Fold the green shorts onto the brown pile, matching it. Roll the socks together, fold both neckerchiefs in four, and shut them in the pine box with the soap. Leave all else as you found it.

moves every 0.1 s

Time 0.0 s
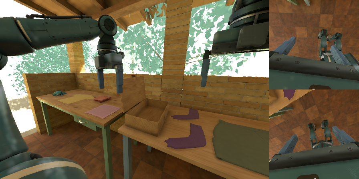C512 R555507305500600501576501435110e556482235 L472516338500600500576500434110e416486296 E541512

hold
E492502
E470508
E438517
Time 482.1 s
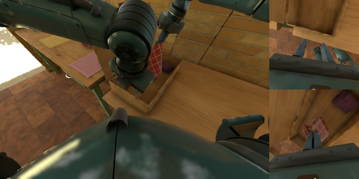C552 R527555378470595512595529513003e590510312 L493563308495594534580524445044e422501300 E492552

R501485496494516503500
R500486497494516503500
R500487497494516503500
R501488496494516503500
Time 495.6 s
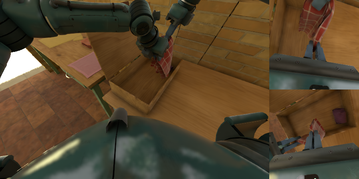C552 R532546368475596515573509567003e597508307 L524559349543581540575492435009e428512306 E492552

R502503499494517502500 L496497495496498505500
R502502498494517503500e500495498 L496497494497498506500
R501503498494517503500 L496497495497498506500
R501502498494517502500 L496497495497498506500
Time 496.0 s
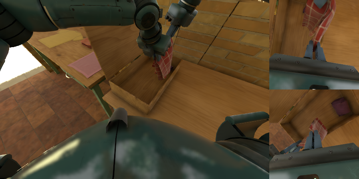C552 R533547367475596513587517546003e598507306 L522558346535586537578495438009e430509305 E492552

R502503499494517501500 L496497495497498507500
R502502499494517500500 L496498494497499507500
R502502498494517500500 L496498494497499506500e508491497
R501503498493517501500 L496497494497499506500
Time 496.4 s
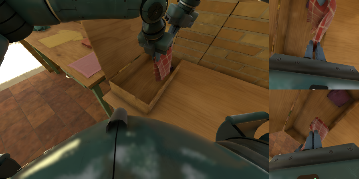C552 R534548366477597510596521520003e597506306 L520557344526590534580500439010e434506304 E492552

R501503498493517501500 L496496494497499507500
R502503498493517501500 L496496495498498507500
R502503498494517501500 L496497495498498506500
R501503498494518501500 L496497494497499506500
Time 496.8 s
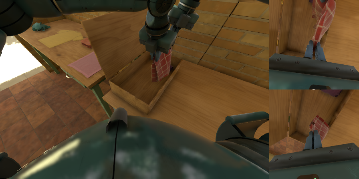C552 R534549366477597506597523493003e596506307 L519556342516594531581506441010e437503303 E492552

R501503498494518500500e498496500 L496497494497499506500
R501503497493517500500 L496497494497499507500
R501503497494517501500 L495497494497499507500
R501504498494517501500 L495497494497499507500
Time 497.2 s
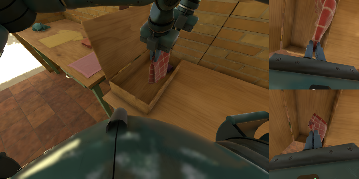C552 R535551364478597502592522466003e596506307 L517554339507596527581511442010e441501302 E492552

R501504498493517501500 L496496494498498506500
R500503498494515500500 L496497494498498506500
R500502498495513500500 L496497495498499505500
R500501499496510500500e499497499 L497498497498500504500
